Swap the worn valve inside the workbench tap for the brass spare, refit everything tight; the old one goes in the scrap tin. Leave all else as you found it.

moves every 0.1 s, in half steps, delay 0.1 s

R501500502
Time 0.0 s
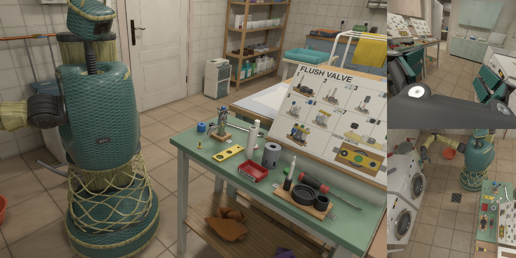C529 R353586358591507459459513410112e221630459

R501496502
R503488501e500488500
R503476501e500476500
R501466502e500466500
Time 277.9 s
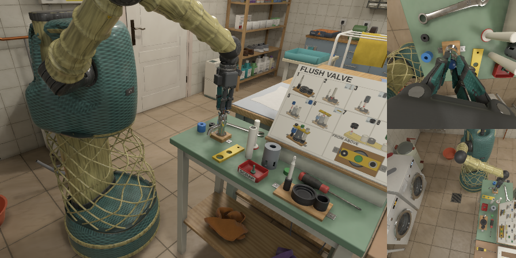C529 R536605499500600500542500409015e461496420

hold
R498494501500502500540
R498494501500502500540
R498494501500500500540
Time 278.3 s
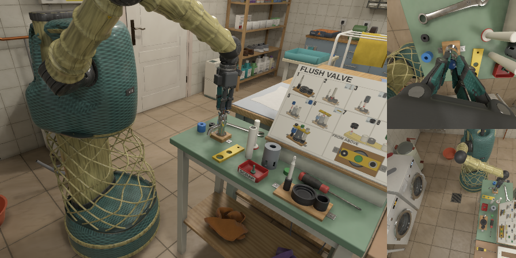C529 R536605499500600500541500409020e461496420

R501496502500500500540
R501500502500500500540
R500500500500500500540
R498500501500500500530
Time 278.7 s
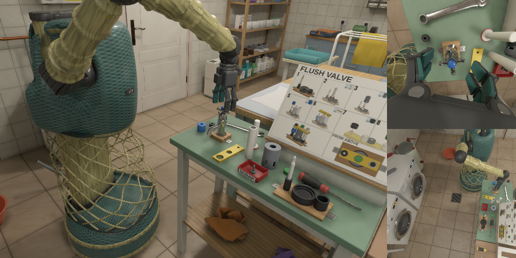C529 R536604499500600500541500409093e461496420

hold
R501498502
R500486500
R497470499
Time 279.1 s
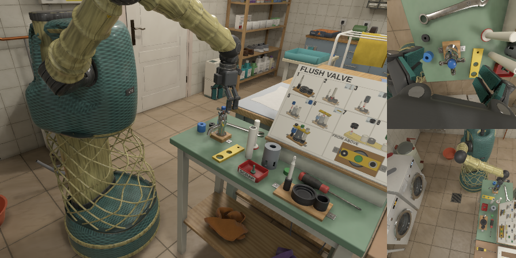C529 R536604499500600500541500409112e461495420

R484442499501500493500
R467424497501500484500
R448422495501500477500
R440438497501500477500
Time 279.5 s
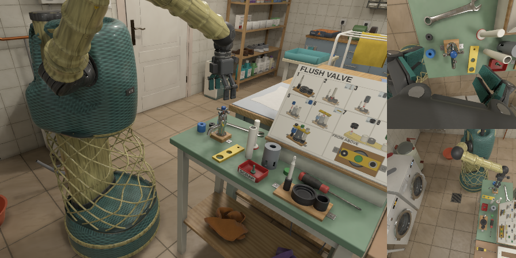C529 R531591498509600501541497409112e452490417

R449464497501500481500
R462482497502500486500
R467478497501500488500
R465462498501500488500
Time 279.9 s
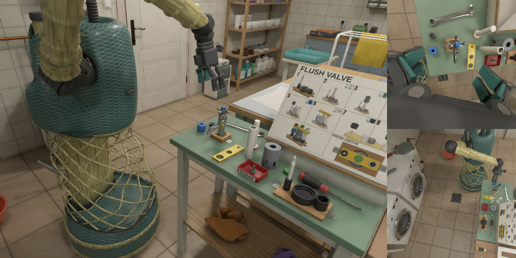C529 R521584497523597502540492409112e436482413

R467454497502500490500
R472460499501500493500
R487478500
hold
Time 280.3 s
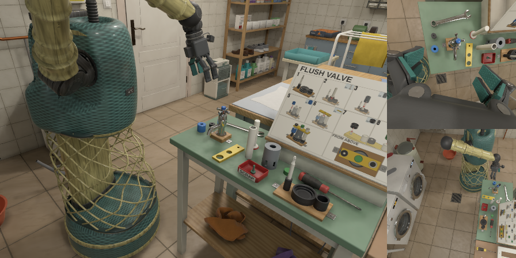C529 R514575497529596503540490409112e425478410

R503500501500500500500
R500500500
hold
hold
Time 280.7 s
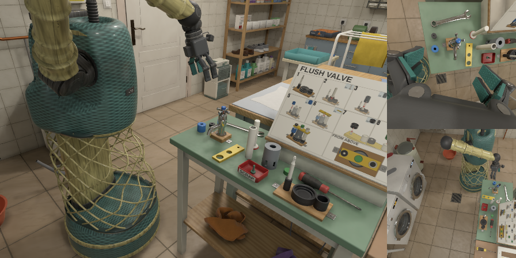C529 R514575497529596503540490409112e424478410

hold
hold
hold
hold
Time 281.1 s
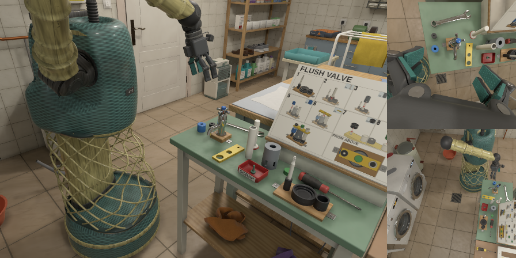C529 R514575497529596503540490409112e424478410

hold
hold
hold
hold
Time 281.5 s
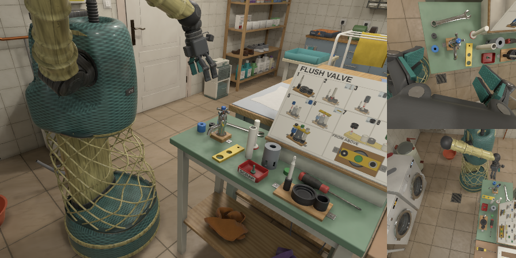C529 R514575497529596503540490409112e424478410

done
